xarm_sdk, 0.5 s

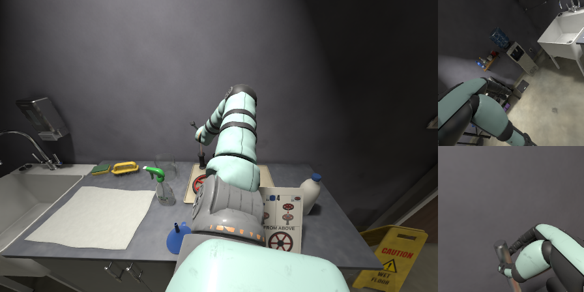R 249 -821 283, 72 -45 -53, -54 -84 0, 5, tips 12 27 104, 13 52 105, 5 37 58. L 350 434 658, 0 0 -100, -100 0 0, 81, tips 13 10 103, 18 -89 104, 3 -90 105. Base. Head -80 33. Camera 6 -90 698, 14 -82 -55, -99 -17 0
right.set_servo_cartesian([248.6, -821.2, 282.8, -179.8, -58.0, -32.6])
right.set_gripper_position(52)
right.move_thumb(12.0, 27.1, 103.8)
right.move_index(12.8, 52.4, 104.7)
right.move_middle(5.3, 36.7, 57.6)
left.set_servo_cartesian([350.5, 434.3, 657.9, -179.8, 0.2, -90.1])
left.set_gripper_position(850)
left.move_thumb(12.7, 10.3, 103.3)
left.move_index(17.8, -89.0, 104.3)
left.move_middle(3.5, -89.5, 105.3)
base.move(0.0, 0.0, 0.0)
head.move(-80.2, 33.4)

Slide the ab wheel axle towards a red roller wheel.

right.set_servo_cartesian([259.6, -791.2, 284.7, -179.6, -58.0, -34.8])
right.set_gripper_position(0)
right.move_thumb(14.8, 45.6, 96.6)
right.move_index(15.9, 34.2, 97.7)
right.move_middle(5.3, 36.7, 55.1)
left.set_servo_cartesian([350.3, 435.2, 657.6, -179.8, 0.1, -90.1])
base.move(0.0, 0.2, 0.0)
head.move(-80.1, 33.4)
